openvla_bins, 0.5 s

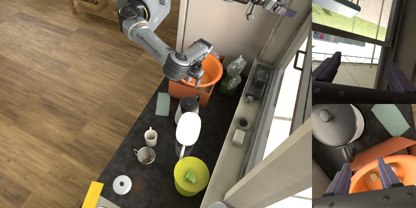R 223 -131 1352, 0 57 82, -75 -54 37, 56. L 558 -410 925, 95 21 24, 4 -82 57, 94. Camera 1326, 0 -57 -82

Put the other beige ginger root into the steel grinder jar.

182 74 184 127 126 124 151 128 128 128 128 128 128 255
